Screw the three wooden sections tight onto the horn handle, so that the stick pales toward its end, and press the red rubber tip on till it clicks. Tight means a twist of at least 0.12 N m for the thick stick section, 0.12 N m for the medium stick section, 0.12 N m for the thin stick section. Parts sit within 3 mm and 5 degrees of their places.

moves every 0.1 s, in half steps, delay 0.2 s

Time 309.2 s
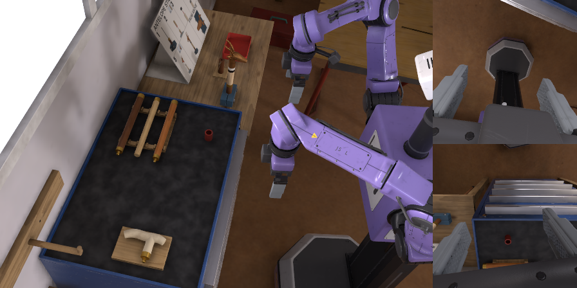C553 R566733480501600502500502400094e632700532 L551741409499600501499499600094e621694363

hold
R500496500 L500496500
R500484500e500484500 L500484500e500484500
R500466500e500466500 L500466500e500466500
R500446500e500448498 L500446500e500450500
R502432500e502440494 L502432500e500442502
R502432500e502438496 L502432500e500442502
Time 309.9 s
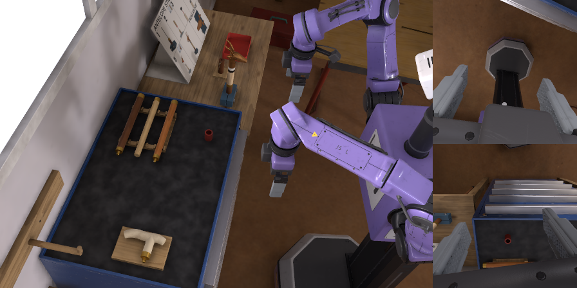C553 R565729480501600502500502400094e632696532 L550737409499600501499499600094e621690363

R500434500e502440496 L500434500e500442502
R500442500e500442500 L500442500e500442502
R500444500e500442500 L500444500e500442500
R500444500e500442502 L500444500e500442500
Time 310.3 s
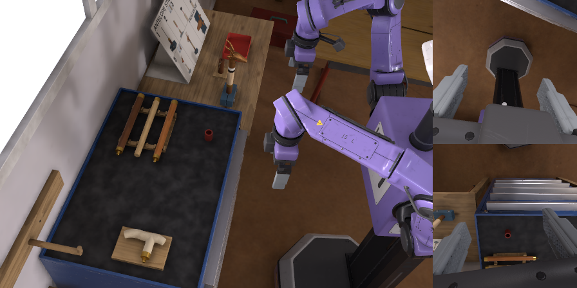C553 R566720480501600502500502400094e632686531 L551728409498600501499499600094e621681363

R500444500e500442502 L500442500e500442500
R500450500e498444504 L500450500e500442498
R500464500e496454506 L500464500e500452496
R500480500
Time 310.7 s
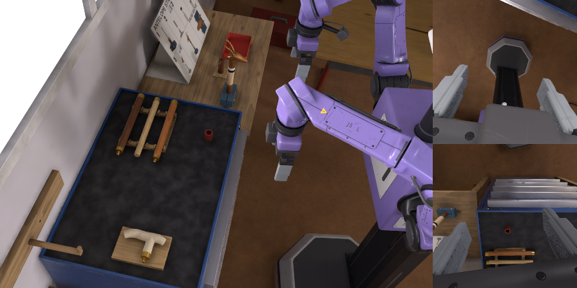C553 R566710480501600502500502400094e632678531 L551718409498600501499499600094e621672363

hold
hold
hold
hold
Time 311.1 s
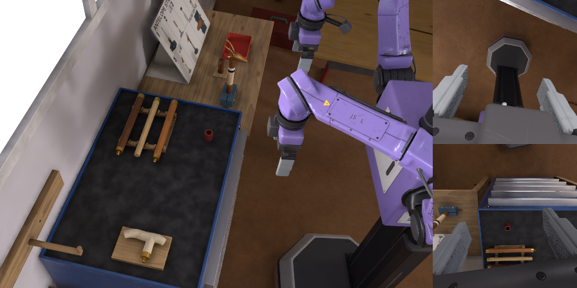C553 R566708480501600502500502400094e632674532 L551716409499600501499499600094e621668363

hold
B503500500
B513500500
B527500501
B541500501
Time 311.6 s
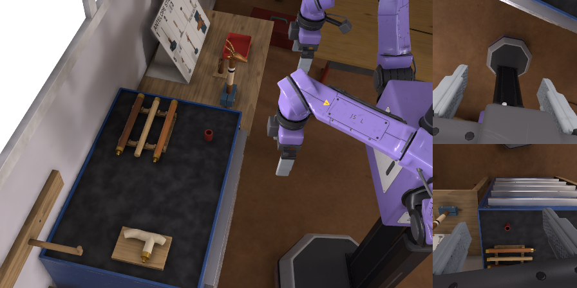C553 R565708480501600502500502400094e630674532 L550715409498600501499499600094e619668363

B552500502
B561500502
B565500502
B565500502
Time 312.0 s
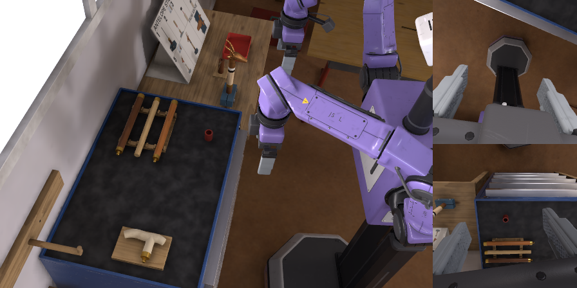C553 R548708480501600502500502400094e610674532 L533716410498600501498499600094e599668363

B561500502
B554500502
B543500501
B530500501
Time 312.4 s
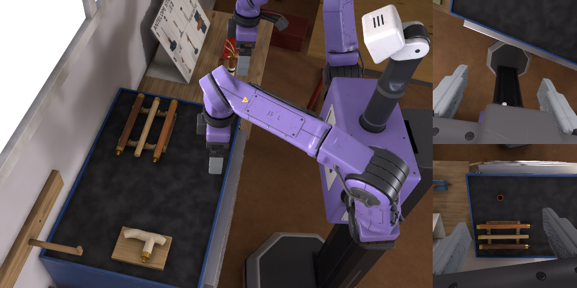C553 R520708480501600502500502400094e584674533 L506716409499600501498499600094e575668363

B516500501
hold
hold
hold
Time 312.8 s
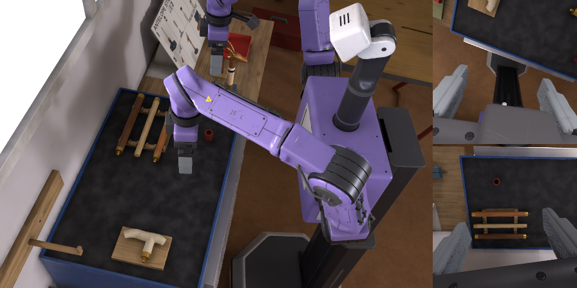C553 R508708480502600502501502400094e575674532 L494716409499600501497499600094e566668363

hold
hold
hold
hold
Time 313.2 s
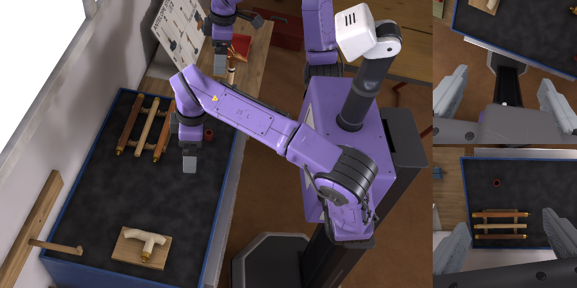C553 R511708480501600502501502400094e576674533 L496715409498600501497499600094e567668363

hold
R504504476488506499460e485508509 L500512494500510500460e486508481
R498510444474514496460e467520519 L487530487500524500460e471518462
R488514393447530490460e439544535 L470564476500546500460e453532443
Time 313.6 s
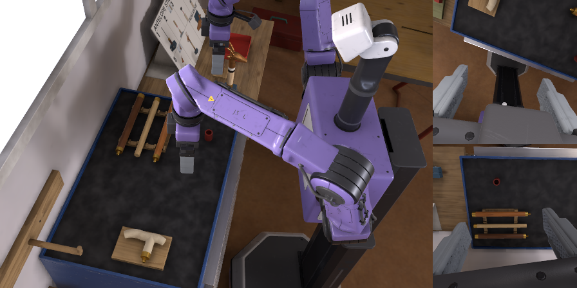C553 R510708480501600502501502400094e575674533 L496716409498600501497499600094e566668363

R478510349423544484500e425558540 L457594467500568500500e443544434
R466496320402558478500e427558538 L449618460500584500500e434556429
R453476313392566472500e442550529 L448630456500594500500e430566429
R432452329389572471500e456542522 L450634454500600502478
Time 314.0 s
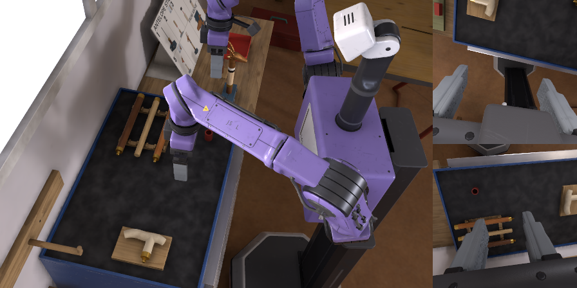C553 R508710464504597474485475404046e566681537 L492725406499600501522499598089e558674354

R414434350389578469500 L454636453500602502500e439574441
R388424382393584468500 L452640454500602502500
R369420412395588466500 L448642454500602500500
R352426453399592464500 L444642454500602500500
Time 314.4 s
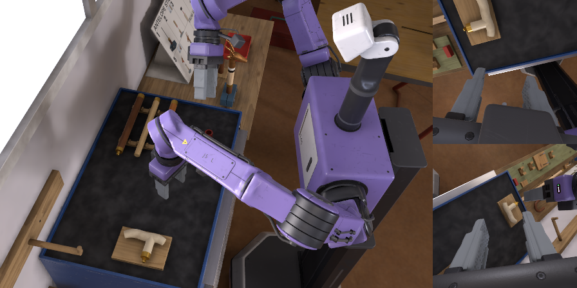C553 R498704440497567426448436444046e559686539 L485746398500600501568499573052e548685344

R341434490403594461500 L444638454500602502500
R334452529409598459500 L446636452500600502500e449598466
R334472561412600457500 L450630456500594502500
R341500593418604456500 L461610461500578502500
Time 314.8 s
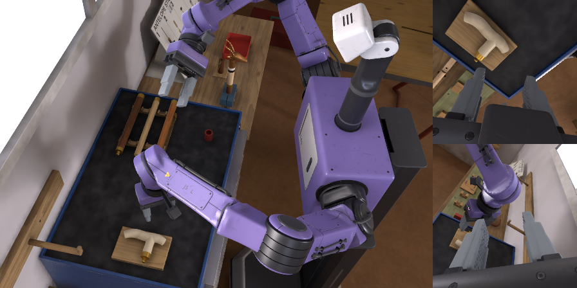C553 R474694433461522411423440519046e556688540 L476770389501600502598499520052e539699339

R349526618422606454500 L470582470500556502500
R363554643424608454500 L483548483500534502500
R376576664428610453500
R390604681430610455500
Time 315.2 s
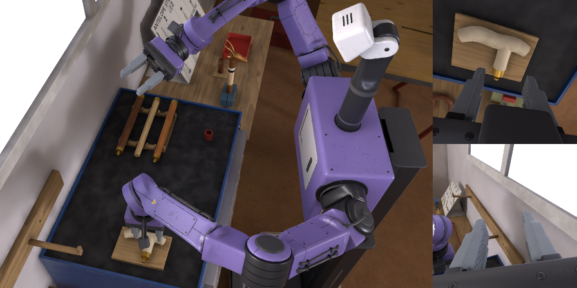C553 R454696445426504433435473571046e557685536 L471784384501600502599499487052e534710336

R401626692434610455500
R417648695438610457500e458504453
R435664690444608456500e448510450
R458676682448608456500e440520447
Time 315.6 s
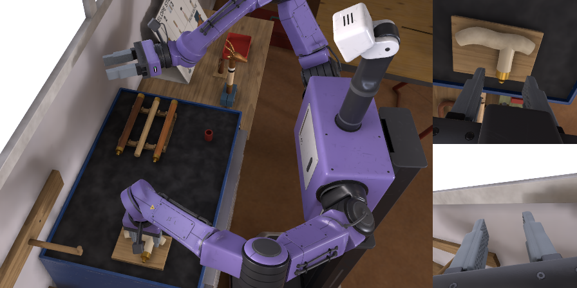C553 R438711471402509481483516597046e553685531 L470786383501600501598500482052e534710336

R477684670452608456500e432536449
R501696660456610453500e424552450
R520706647460610449500e416570448 L500500500
R540714631464614445500e411586445
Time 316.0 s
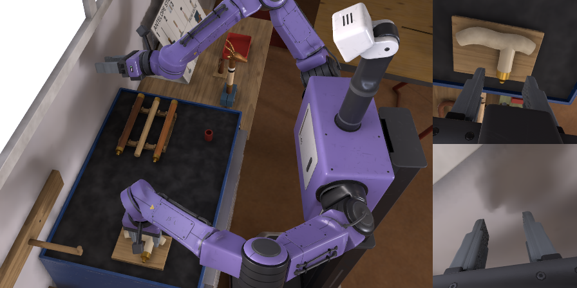C553 R432737497410533529542540582046e543689524 L470786383501600501598500482052e534710336

R559714610467614438500
R573698585473614434500
R581672558477606434500
R573628530483586441500
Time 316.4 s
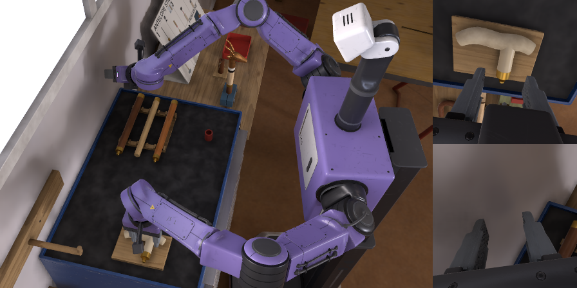C553 R438772518461566564592529527046e529704516 L470786383500600501598500482052e534710336

R559586509486562455500
R538546499492536473500
hold
hold
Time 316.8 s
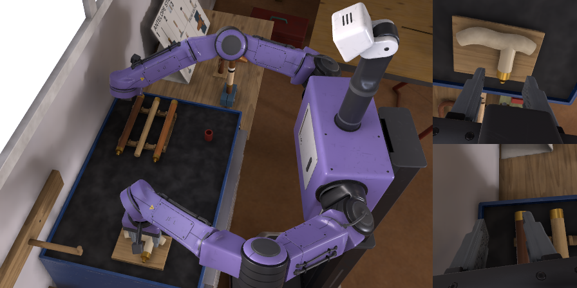C553 R446788521504575566599504489046e521722505 L470786383501600501598500482052e534710336

hold
hold
hold
R500510500 L500512500
